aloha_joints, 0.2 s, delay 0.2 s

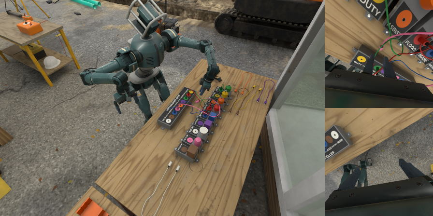R joints 132 75 -111 96 -78 108 -159, 399 -442 235, 0 0 -100, 0 -100 0, 110. L joints 95 19 -94 65 109 -91 88, 532 80 107, -20 -16 -97, 67 -74 -1, 25. Torso joints 370. Base. Camera 1086 -725 988, -53 42 -74, 65 75 -4
[1.650, 0.338, -1.634, 1.135, 1.908, -1.594, 1.529, 0.23, 2.305, 1.313, -1.941, 1.673, -1.354, 1.892, -2.780, 1.00, 0.370, 0.000, 0.000, 0.000]

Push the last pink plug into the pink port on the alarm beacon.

[1.639, 0.321, -1.635, 1.115, 1.902, -1.578, 1.550, 0.23, 2.305, 1.313, -1.941, 1.673, -1.354, 1.892, -2.780, 1.00, 0.370, 0.000, 0.000, 0.001]
